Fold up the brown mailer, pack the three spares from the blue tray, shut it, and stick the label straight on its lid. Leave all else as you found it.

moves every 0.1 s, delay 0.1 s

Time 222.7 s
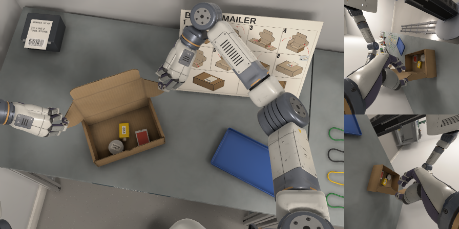C571 R492756363442582504489497401025t515527625i524567625m506567626r490540566l479539560e566727324 L419755333532582548415503552026t515474624i524433625m506433626r490460566l478461560e392737250

R489517501 L504513508501500501500
R489516501 L505513508501501501500
R490515501500499500500 L506512507
R494510501 L505512507
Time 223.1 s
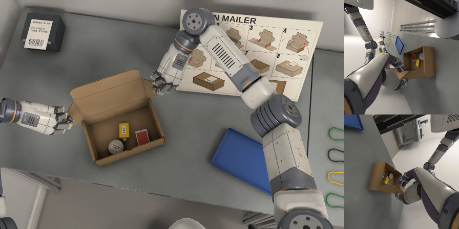C571 R488762364442582504490498400025t515527625i524567625m506567626r490540566l479539560e562728323 L421760336532582548415501553026t515474624i524433625m506433626r490460566l478461560e395738252

L504511507
L503508505
hold
hold
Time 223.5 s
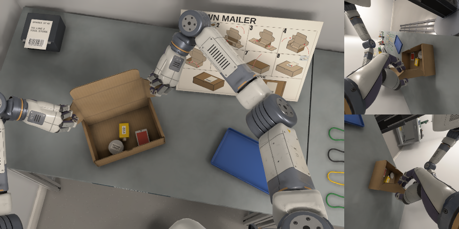C571 R487763364442582504491498400025t515527625i524567625m506567626r490540566l479539560e561728323 L422763338532582548415502553026t515474624i524433625m506433626r490460566l478461560e396739253

hold
R499500500t500507500i500495500m500495500 Lt500495500i500505500m500506500
hold
Rt500506500i500494500m500494500 Lt500495500i500506500m500506500
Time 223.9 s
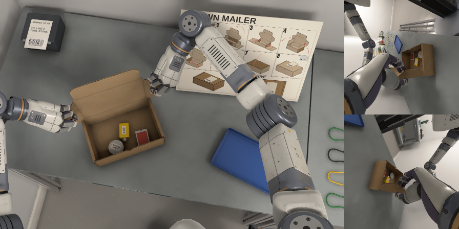C571 R487763364442582504491498400017t515532625i524564626m506564626r490540566l479539560e561728323 L422763338532582548415501553019t515470624i524436626m506437626r490460566l478461560e396739253

Rt500506500i500494500m500494500 Lt500496500i500506500m500506500
Rt500505500i500494500m500494500 Lt500496500i500506500m500506500
Rt500506500i500494500m500494500 Lt499496500i500506500m500506500
Rt500506500i500494500m500494500 Lt499495500i500506500m500506500
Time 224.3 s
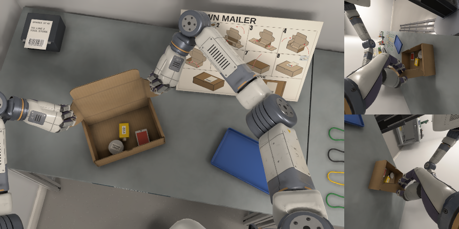C571 R487763364442582504491498400003t515538625i524557626m506557626r490540566l479539560e561728323 L422763338532582548415501553007t515466624i524443626m506444626r490460566l478461560e396739253

Rt500505500i500494500m500494500 Lt500495500i500506500m500505500
Rt500505498i499498499m500498499 Lt500495500m500504499
Rt501511496i498496498m500497497r500500498l500500498 Lt500497499i499502499m500503498
Rt501517493i498495497m500495496r500500497l500500497 Lt501491497i498504498m499505497r500500498l501500498
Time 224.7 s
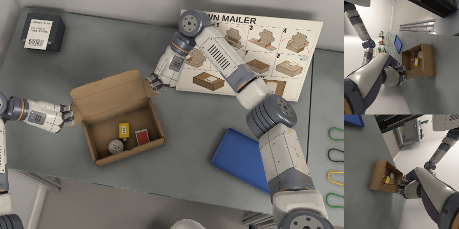C571 R487763364442582504491498400000t515540625i524554626m506554626r490540566l479539559e561728323 L422763338532582548415501553000t515463625i524448626m507448626r490460566l478461560e396739253

R500500500i499494497m499494496r500500497l501500497 Lt502486495i498506497m499507496r500500497
Ri499492497m499492496r500500497l501501497 Lt502486494m499508496r500500497l501500497
Rr500500497 Lt502485495i499507498r500500497
Rr500500497l500500498 Lm500509496r500500497l501500497
Rr500500497l500500498 Li498507497r500500497
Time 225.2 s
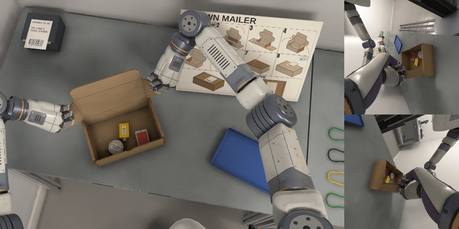C571 R487763364442582504491498400000t515541624i524554626m506554625r490540561l479540555e561728323 L422763338532582548415501553000t515462624i524449626m506448626r490460561l479461556e396739253

Lm499508496r500500497l500500498
Rr500501497l500501498 Lr500499497l500500498
R500500497501506500500 L502500498501495500500
R499500492502516500500e528516490 L506500496501485500500l500499498
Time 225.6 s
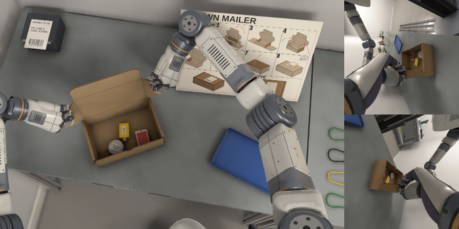C571 R487763364442582504491498400000t515541624i524554626m506554625r490540558l479540552e562729323 L422763338532582548415501553000t515462624i524449625m506448626r491460558l479461553e396739252

R499500487502524500500r500501499l500501499 L510500494501477501500r499499498
R498500485501527501500 L512500494501474500500
R496500487500527501500 L512500496501474500500
R494500489500527501500t502516494m500493497r499501499 L511500498500474500500i499506498r500498499l500499499
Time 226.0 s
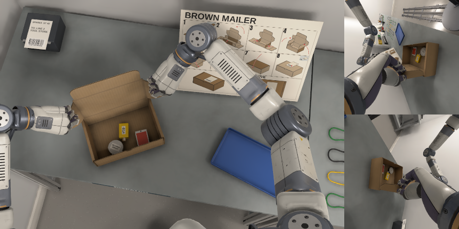C571 R486764360448581526456500410000t515541624i524553625m506554625r490541557l478541551e576738316 L426763336512581557402500521000t515462625i523449625m506448626r490459556l479460552e395746241

R492500490500527500500 L511500500500473500500
R492500490500527500500 L512500500500473500500
R491500491500527500500 L513500501500474500500
R490500491500528501500 L513500502500474500500
